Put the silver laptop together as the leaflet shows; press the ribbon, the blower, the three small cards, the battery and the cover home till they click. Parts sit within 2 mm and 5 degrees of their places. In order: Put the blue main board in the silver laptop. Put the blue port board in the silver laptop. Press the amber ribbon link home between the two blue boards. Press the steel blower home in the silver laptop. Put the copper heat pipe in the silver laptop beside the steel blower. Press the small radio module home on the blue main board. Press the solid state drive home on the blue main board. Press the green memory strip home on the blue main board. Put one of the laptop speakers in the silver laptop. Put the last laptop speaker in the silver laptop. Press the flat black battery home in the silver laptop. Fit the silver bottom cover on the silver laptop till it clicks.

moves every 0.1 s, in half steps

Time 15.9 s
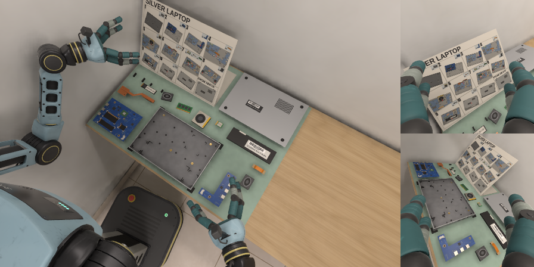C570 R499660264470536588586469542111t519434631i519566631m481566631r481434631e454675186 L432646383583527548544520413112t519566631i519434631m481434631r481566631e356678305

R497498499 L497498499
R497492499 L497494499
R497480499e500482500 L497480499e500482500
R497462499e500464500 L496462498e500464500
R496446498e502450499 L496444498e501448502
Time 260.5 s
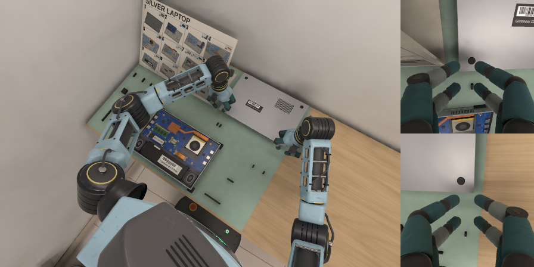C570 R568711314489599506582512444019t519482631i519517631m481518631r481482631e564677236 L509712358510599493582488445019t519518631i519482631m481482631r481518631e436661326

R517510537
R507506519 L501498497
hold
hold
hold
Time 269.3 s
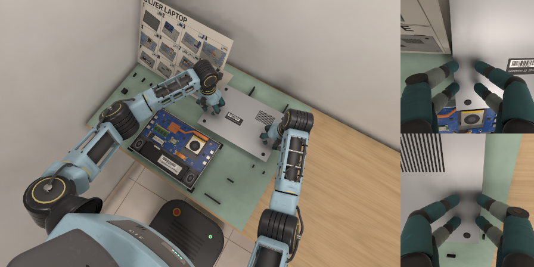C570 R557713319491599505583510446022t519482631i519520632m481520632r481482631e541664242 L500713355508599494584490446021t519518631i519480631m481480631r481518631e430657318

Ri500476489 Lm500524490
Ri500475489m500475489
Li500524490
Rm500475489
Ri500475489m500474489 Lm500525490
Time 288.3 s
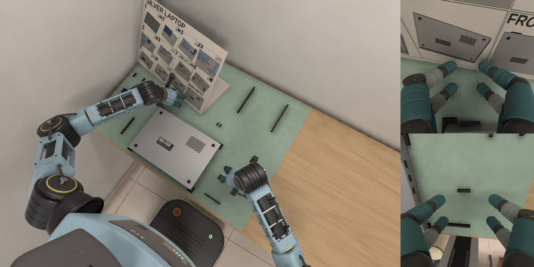C570 R518710279489599507582513444059t519462631i519537631m481538631r481462631e553679208 L461721374528587541583500444029t518523631i519478631m481477631r481523631e381662310

L526498514
L527500516
L529498515
L529498515
L529498515
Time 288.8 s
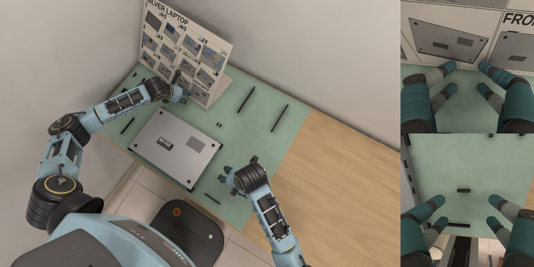C570 R518710279489599507582513444059t519462631i519537631m481538631r481462631e553679208 L466721377528587541583500444028t518522631i519478631m481477631r481523631e387665312

L529498515t500502500
L525500513
L520500513
L514500507
hold
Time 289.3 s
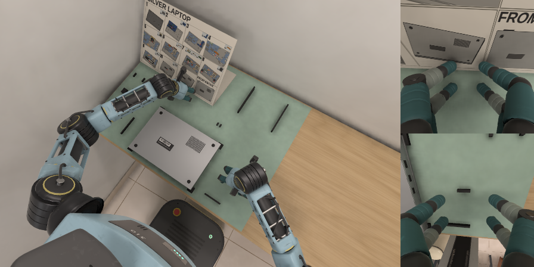C570 R518710279489599507582513444059t519462631i519537631m481538631r481462631e553679208 L471721380528587541583500444029t518523631i519478631m481477631r481523631e393666313

Lt501501501
hold
hold
L493496490t500514500i500487500m500488500r500513500
L488492482t500520500i500484500m500485500r500515500
L479480475t500515499
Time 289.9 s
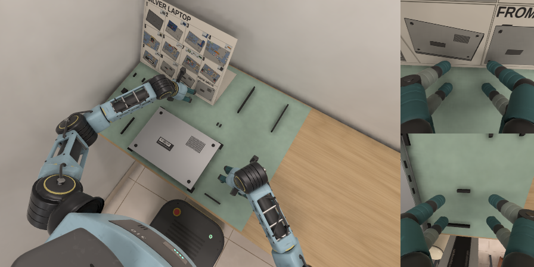C570 R518710279489599507582513444059t519462631i519537631m481538631r481462631e553679208 L471720379528587541583500444055t519538632i519467631m481467631r481533631e392666313

L470466472t500505500
L457446463t500498500i500497500e443468496
L449430457r500502500e429454493
L441420452
R501498497 L441420452
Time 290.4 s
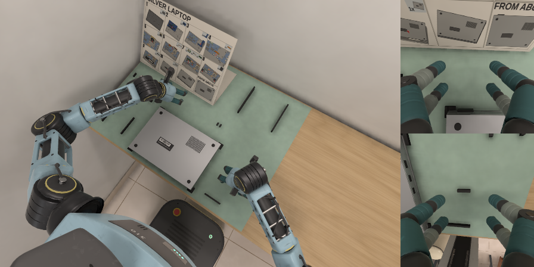C570 R518710279489599507582513444059t519462631i519537631m481538631r481462631e553679208 L462709372528586542583500444060t519538631i519462631m481462631r481538631e379659311

L451434460
L465454472
L480474484
hold
hold
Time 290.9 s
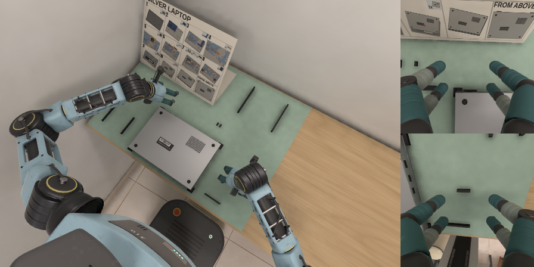C570 R518710279489599507582513444059t519462631i519537631m481538631r481462631e553679208 L455700366528586542583500444060t519538631i519462631m481462631r481538631e370651309

hold
L501498497
hold
hold
hold
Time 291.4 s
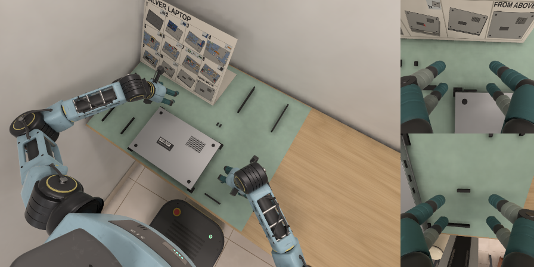C570 R518710279489599507582513444059t519462631i519537631m481538631r481462631e553679208 L455699366528587541583500444060t519538631i519462631m481462631r481538631e370651309

hold
hold
hold
hold
hold
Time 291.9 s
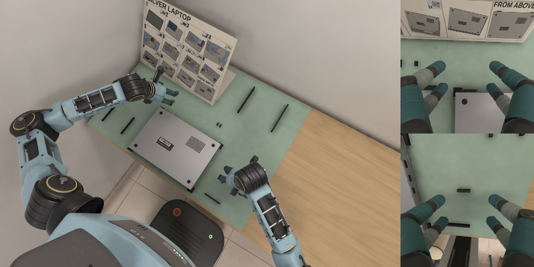C570 R518710279489599507582513444059t519462631i519537631m481538631r481462631e553679208 L455699366528587541583500444060t519538631i519462631m481462631r481538631e370651309

done
